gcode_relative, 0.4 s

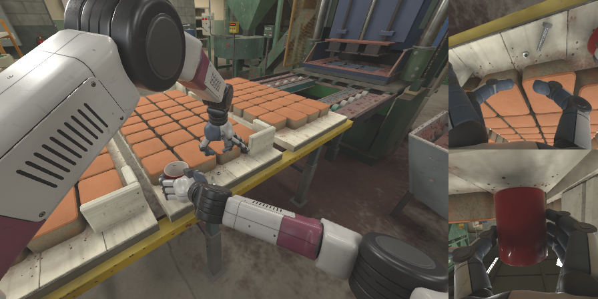R 602 323 858, 52 77 -37, -83 56 1, 71, tips 0 -47 145, 23 40 147, 0 42 147, -23 41 147. L 747 236 883, 16 7 -98, -59 80 -4, 27, tips 0 24 129, 23 -103 129, 0 -22 131, -23 -103 129. Camera 225 30 1285, 78 28 -57, 33 -94 0

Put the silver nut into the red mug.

T1 G91 G1 X-24.3 Y19.6 Z30.7 A0.0 B0.0 C0.0 S56.5
T2 G91 G1 X0.8 Y0.8 Z-60.1 A0.0 B0.0 C0.0 S27.1
